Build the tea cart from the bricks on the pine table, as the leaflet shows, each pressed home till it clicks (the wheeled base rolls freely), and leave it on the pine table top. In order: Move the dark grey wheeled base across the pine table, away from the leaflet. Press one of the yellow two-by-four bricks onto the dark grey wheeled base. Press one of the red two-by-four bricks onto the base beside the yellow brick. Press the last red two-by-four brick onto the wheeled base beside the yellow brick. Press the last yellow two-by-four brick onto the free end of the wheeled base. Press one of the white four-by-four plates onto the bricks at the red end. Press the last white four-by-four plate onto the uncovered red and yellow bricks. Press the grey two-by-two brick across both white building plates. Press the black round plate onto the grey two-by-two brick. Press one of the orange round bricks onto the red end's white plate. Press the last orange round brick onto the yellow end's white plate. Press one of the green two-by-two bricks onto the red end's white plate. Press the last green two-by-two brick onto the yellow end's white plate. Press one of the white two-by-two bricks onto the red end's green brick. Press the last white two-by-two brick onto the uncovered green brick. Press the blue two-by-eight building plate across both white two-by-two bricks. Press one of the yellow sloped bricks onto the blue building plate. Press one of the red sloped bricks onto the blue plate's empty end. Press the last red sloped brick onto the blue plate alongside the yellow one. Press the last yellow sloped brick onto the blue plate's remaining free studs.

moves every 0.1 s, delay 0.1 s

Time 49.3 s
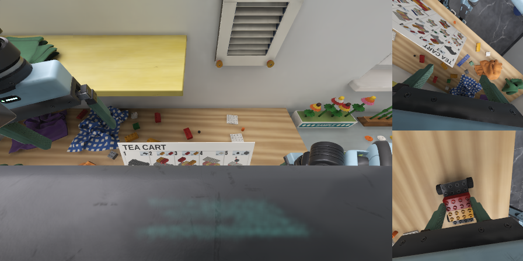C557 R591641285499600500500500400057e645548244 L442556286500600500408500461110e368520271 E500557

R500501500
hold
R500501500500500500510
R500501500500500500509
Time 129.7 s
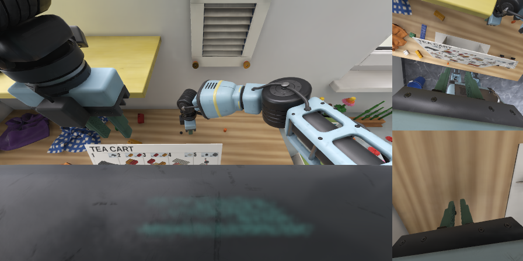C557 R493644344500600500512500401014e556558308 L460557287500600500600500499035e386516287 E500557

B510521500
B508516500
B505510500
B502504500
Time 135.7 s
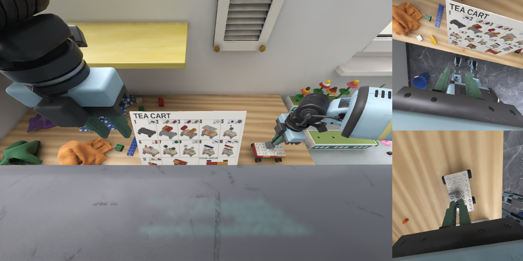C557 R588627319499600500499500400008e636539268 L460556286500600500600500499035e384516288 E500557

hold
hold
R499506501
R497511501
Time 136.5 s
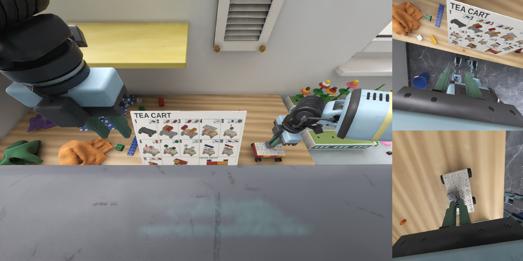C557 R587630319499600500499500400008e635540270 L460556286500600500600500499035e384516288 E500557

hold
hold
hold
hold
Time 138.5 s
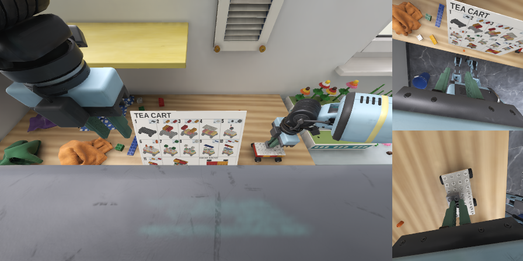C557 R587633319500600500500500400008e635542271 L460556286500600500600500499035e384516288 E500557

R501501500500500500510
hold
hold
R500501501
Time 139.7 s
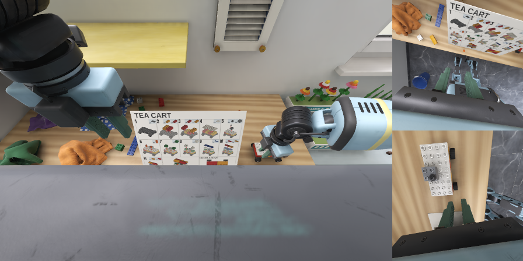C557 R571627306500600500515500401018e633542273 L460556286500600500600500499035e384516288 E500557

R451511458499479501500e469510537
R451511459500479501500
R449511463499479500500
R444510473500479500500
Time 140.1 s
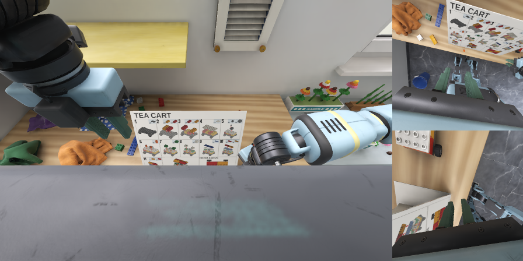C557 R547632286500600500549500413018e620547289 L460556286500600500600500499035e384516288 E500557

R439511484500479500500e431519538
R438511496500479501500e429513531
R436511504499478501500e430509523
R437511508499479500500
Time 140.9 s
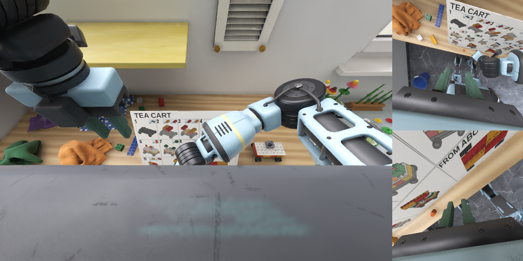C557 R497642285501600499589499455018e564559309 L460556286500600500600500499035e384516288 E500557

R449509509501480501500
R464506507500483501500
R481503505500489501500
R493501502
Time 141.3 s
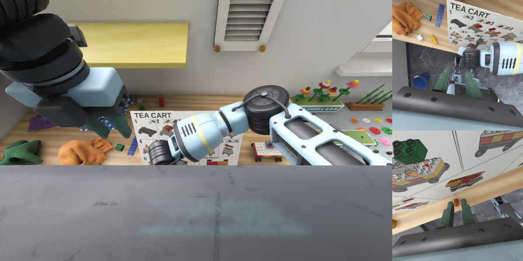C557 R474645289501600499599499484018e544561307 L460556286500600500600500499035e384516288 E500557

hold
R500500501500500500500
hold
hold
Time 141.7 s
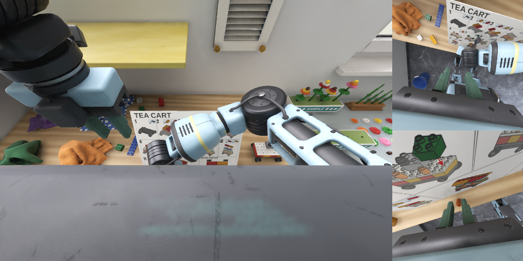C557 R473645289500600500599500486018e543562306 L460556286500600500600500499035e384516288 E500557

hold
hold
hold
R501503497500500500495
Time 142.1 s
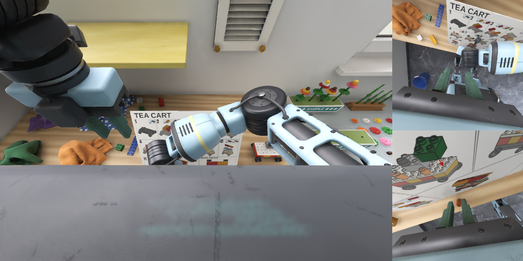C557 R473645289500600500599500486018e543562306 L460556286500600500600500499035e384516288 E500557

R501506494
R501507495
R501505499
R500506500
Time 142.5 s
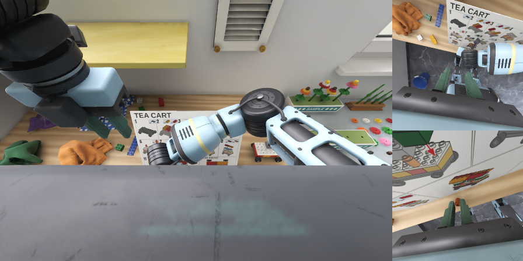C557 R473647288500600500599500486013e542563306 L460556286500600500600500499035e384516288 E500557

R500507500
hold
hold
R500502500500500500487
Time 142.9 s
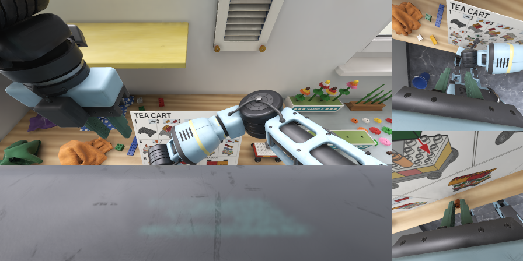C557 R473649288500600500599500486013e542564305 L460556286500600500600500499035e384516288 E500557

hold
hold
hold
R502500500
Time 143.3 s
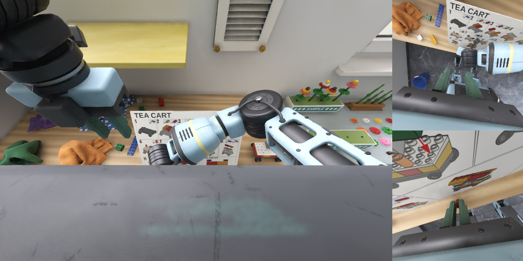C557 R473649288500600500599500486008e542564305 L460556286500600500600500499035e384516288 E500557

R506494499
R513487497500501500500
R532484492500505500500
R551486488500509500500
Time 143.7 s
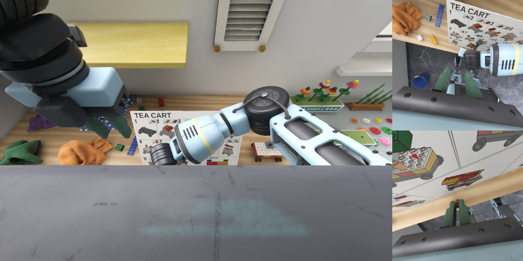C557 R478645287500600500599500485008e545562307 L460556286500600500600500499035e384516288 E500557

R563489486500512500500
R565491485500513499500e555489504
R566492484499514499500e557490499
R567492484499515499500e562491493
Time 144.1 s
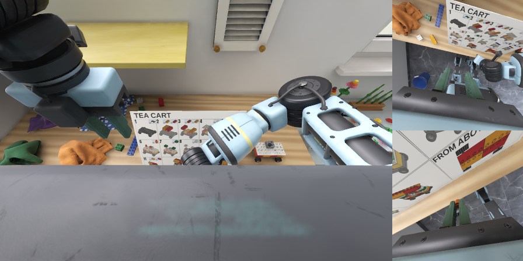C557 R504641281500600500595500468008e566557310 L460556286500600500600500499035e384516288 E500557

R567492488499515500500e567491487
R566492495500514500500e570487480
R565493509500514499500
R562492523500515499500
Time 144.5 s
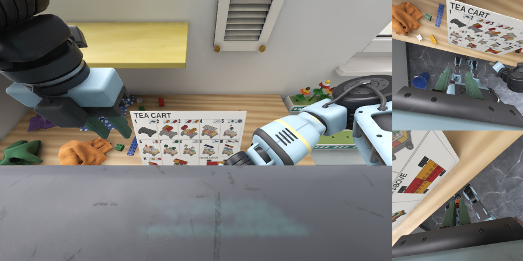C557 R532637277499600500585500448008e595553304 L460556286500600500600500499035e384516288 E500557

R557492534500515500500e567482454
R554493541500515500500e559492448
R554493544500514499500e547496450
R554493543500514499500
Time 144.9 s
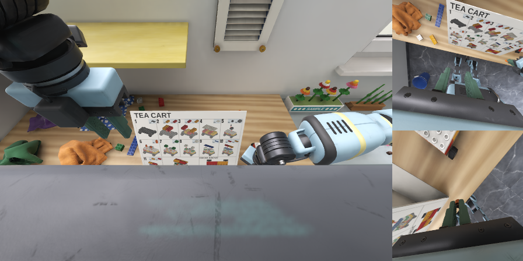C557 R557634292499600500572500430008e624546285 L460556286500600500600500499035e384516288 E500557

R552494541500515499500
R548493540500514500500
R536494530500512500500
R523496520501510500500
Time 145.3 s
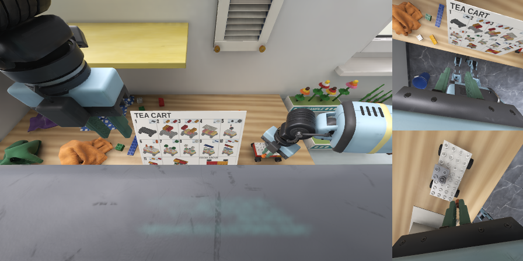C557 R579631309499600499556500417008e635543270 L460557287500600500600500499035e384516288 E500557

R510499509
R503500503500502499500
hold
R500500500500500500500
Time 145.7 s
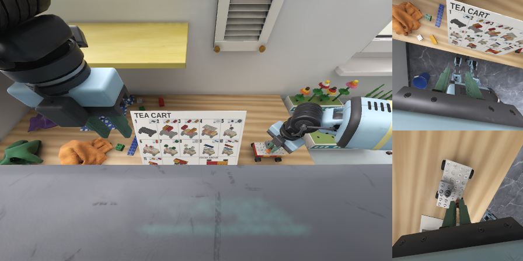C557 R583631312499600500550500413008e637543268 L460557287500600500600500499035e384516288 E500557

hold
hold
hold
hold
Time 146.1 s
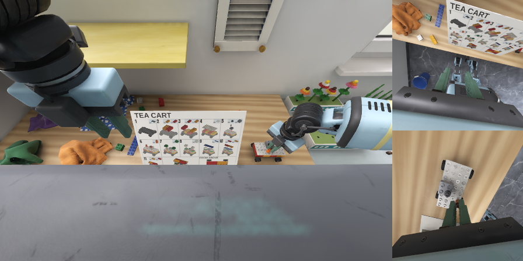C557 R583631312499600500550500413008e637543268 L460556287500600500600500499035e384516288 E500557

hold
R500504499
R499507499
R500507499
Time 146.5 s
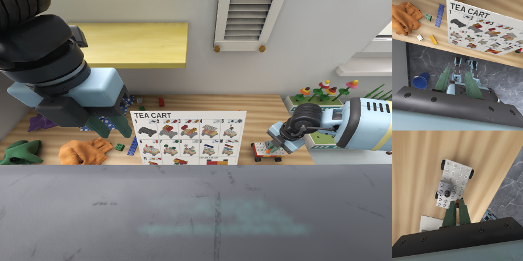C557 R583632312499600500550500413008e637543268 L460557287500600500600500499035e384516288 E500557

R500505500
R500505500
R500505500
R500504500
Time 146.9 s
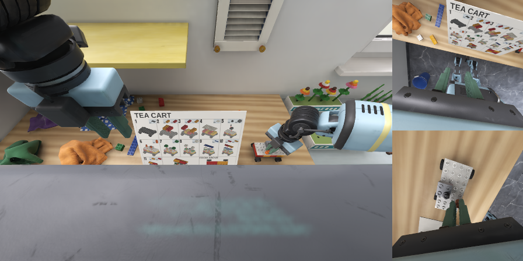C557 R583634312499600500550500413008e636544268 L460557287500600500600500499035e384516288 E500557

R500504500
hold
hold
hold
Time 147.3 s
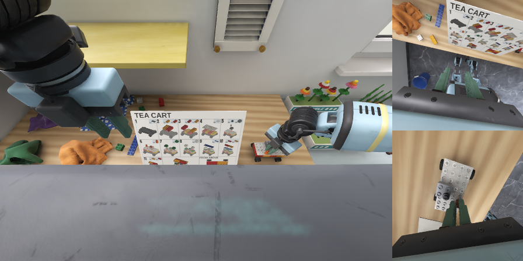C557 R583635312499600500550500413008e636544269 L460557287500600500600500499035e384516288 E500557

hold
hold
R500500500
hold
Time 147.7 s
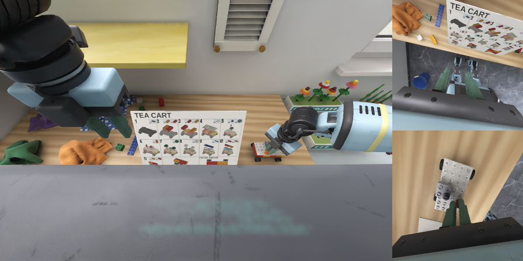C557 R583635312499600500550500413008e636544269 L460557287500600500600500499035e384516288 E500557

hold
hold
R500500500500500500510
hold
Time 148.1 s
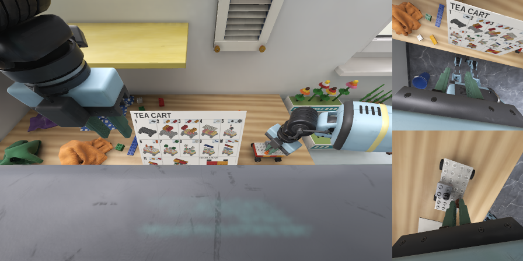C557 R583635312499600500550500413008e636544269 L460556287500600500600500499035e384516288 E500557

hold
hold
R500497501
R501489502
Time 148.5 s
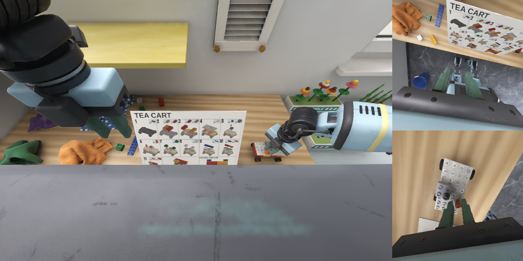C557 R583635312499600500550500413018e636544269 L460556287500600500600500499035e384516288 E500557

R507483511
R518484530
R528491547500499500500
R533501555500498500500
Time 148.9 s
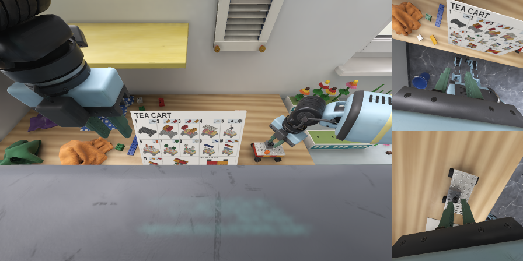C557 R588629321499600500550500413018e636543269 L460556287500600500600500499035e384516288 E500557

R534507557500498499500e483502526
R534509558500498499500e479505530
R528510556500497500500e474509532
R511513553501497500500
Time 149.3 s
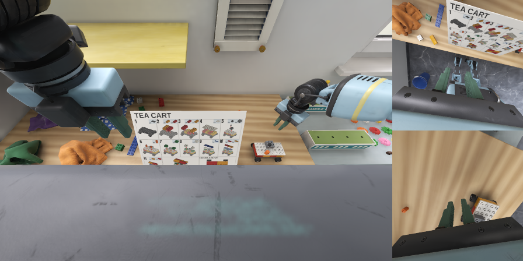C557 R602631345499600499553500415018e630543278 L460556286500600500600500499035e384516288 E500557

R488513546501498499500
R460514527500498499500
R440512510501497499500
R432510501
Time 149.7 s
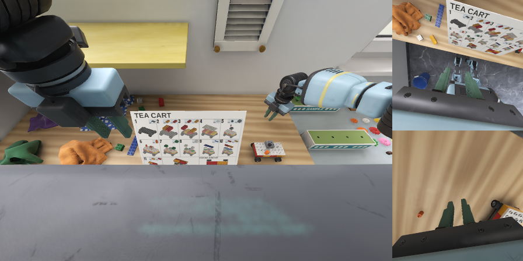C557 R593637360499600499556499417018e615550293 L460557287500600500600500499035e384516288 E500557

R432510498501498500500
R435510498500497500500e468503519
R441509499
R457506499500498500500
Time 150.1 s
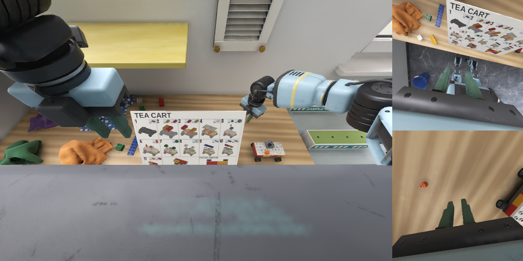C557 R565641360500600500559500419018e603552301 L460557287500600500600500499035e384516288 E500557

R474503499
R489501499
hold
hold
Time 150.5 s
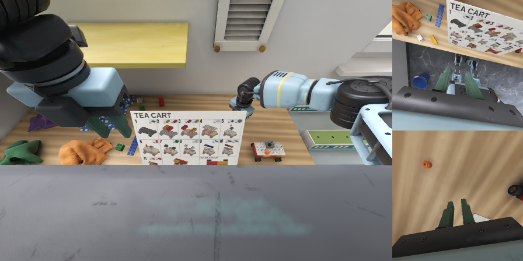C557 R555642360500600500560500420018e595553304 L460556287500600500600500499035e384516288 E500557

hold
B502500500
B512500500
R500501501 B528501500
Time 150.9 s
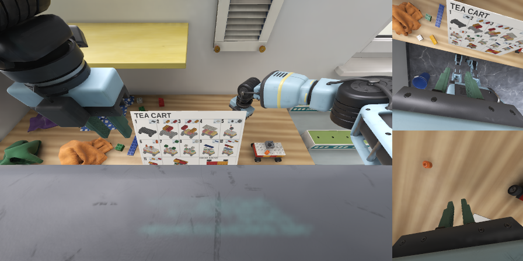C557 R555642360500600500560500420018e595553304 L460556287500600500600500499035e384516288 E500557

B543501500
B550501500
B548501500
B537501500
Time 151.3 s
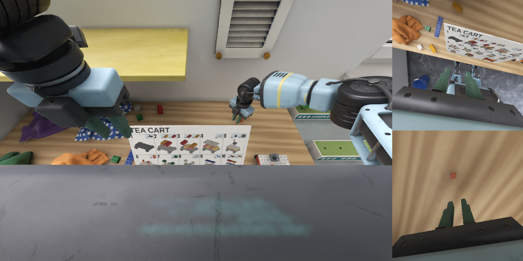C557 R555643360500600500560500420018e595553300 L460557286500600500600500499035e384516284 E500557

B521500500
hold
hold
hold
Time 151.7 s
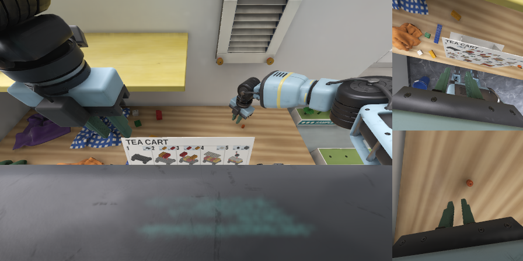C557 R555642360500600500560500420018e595553304 L460557286500600499600500499035e384516288 E500557

hold
hold
hold
hold
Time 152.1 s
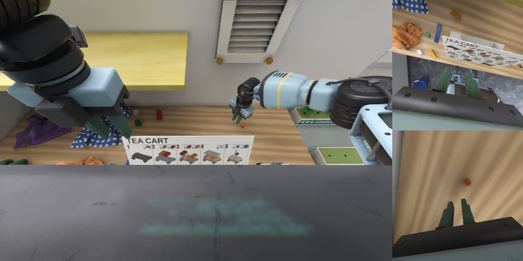C557 R555642360500600500560500420018e595553304 L460557286500600500600500499035e384516288 E500557

hold
R502500498497508505509
R505501496493518512500
R512502494491525518500
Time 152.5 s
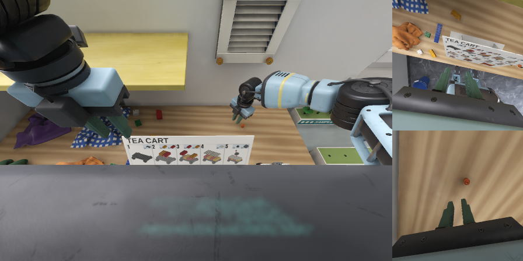C557 R555642359495600497553500415018e596553304 L460556287500600500600500499035e384516288 E500557

R517501493491530522500
R519500493493532524500
R517499495496531524500
R513499498499527521500
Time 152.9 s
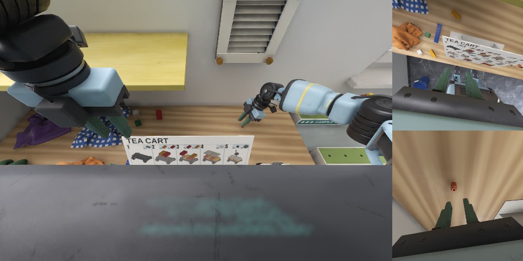C557 R561642357465594494517500402027e608559296 L460556287500600500600500499035e384516288 E500557

R508499500500521517500
R503499501500512510500
hold
hold
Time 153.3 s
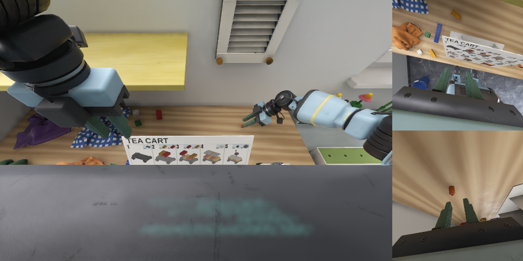C557 R565642357443582508486500401027e618564286 L460556287500600500600500499035e384516288 E500557

hold
hold
hold
hold
